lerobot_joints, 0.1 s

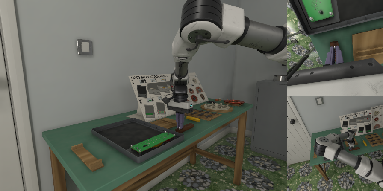R joints -34 106 112 118 85 64 -144, 638 -147 33, -1 0 -100, 90 -44 -1, 5. Torso joints 606. Base. Camera 529 595 299, 36 -92 -16, -93 -37 -2
{"j1.pos": -33.7, "j2.pos": 106.0, "j3.pos": 111.7, "j4.pos": 117.9, "j5.pos": 84.5, "j6.pos": 63.6, "j7.pos": -143.6, "grip.pos": 5, "t1.pos": 606.4, "forward.pos": 0.0, "left.pos": 0.0, "turn_left.pos": 0.0}

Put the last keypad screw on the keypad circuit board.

{"j1.pos": -36.1, "j2.pos": 107.5, "j3.pos": 109.9, "j4.pos": 118.2, "j5.pos": 82.4, "j6.pos": 64.6, "j7.pos": -141.0, "grip.pos": 0, "t1.pos": 606.4, "forward.pos": -0.1, "left.pos": 0.2, "turn_left.pos": 0.0}
